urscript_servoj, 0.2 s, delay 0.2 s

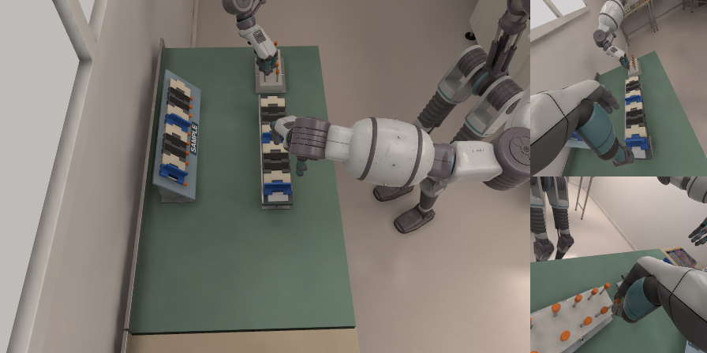R joints 94 56 -102 80 128 -68 -91, 667 -332 106, 0 0 -100, -21 98 0, 0, tips 21 44 153, 25 71 155, 9 55 84. L joints 92 34 -75 68 111 -77 -61, 801 126 268, 0 0 -100, 3 100 0, 94, tips 21 0 153, 30 -115 155, 6 -115 155. Torso joints 548. Base. Camera 1166 728 1282, -23 -47 -85, -91 42 1
servoj([1.6485, 0.9691, -1.7770, 1.3985, 2.2372, -1.1885, -1.5874]) # right
rq_move(255) # right
set_thumb([0.021, 0.044, 0.153]) # right
set_index([0.025, 0.071, 0.155]) # right
set_middle([0.009, 0.055, 0.084]) # right
servoj([1.6108, 0.5871, -1.3124, 1.1820, 1.9385, -1.3426, -1.0678]) # left
rq_move(53) # left
set_thumb([0.021, 0.000, 0.153]) # left
set_index([0.030, -0.115, 0.155]) # left
set_middle([0.006, -0.115, 0.155]) # left
set_torso([0.548])
set_base([0.000, 0.000, 0.0000])

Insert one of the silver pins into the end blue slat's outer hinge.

servoj([1.7433, 0.9806, -1.7836, 1.4572, 2.2205, -1.2362, -1.5109]) # right
set_thumb([0.023, 0.059, 0.148]) # right
set_index([0.027, 0.056, 0.150]) # right
set_middle([0.009, 0.056, 0.079]) # right
servoj([1.6106, 0.5870, -1.3121, 1.1807, 1.9388, -1.3429, -1.0691]) # left
rq_move(52) # left
set_middle([0.006, -0.116, 0.155]) # left
